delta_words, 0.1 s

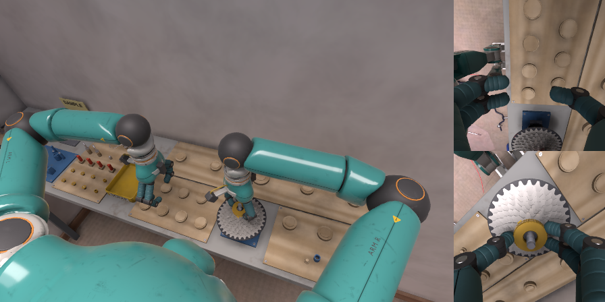R -29 630 358, -3 100 2, -52 -3 85, 36, tips 0 -27 145, 12 26 146, -12 27 147. L -245 610 413, -2 100 0, 37 1 93, 45, tips 0 32 130, 12 -30 131, -12 -31 131. Base. Camera 749, -8 74 66, 99 10 0

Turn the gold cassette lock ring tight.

R up 1 away 1 tipnear 1 cw 29 close 15t500509498i500492498m500491498 L right 0 open 1t500501500i500499500m500500500 B500500500
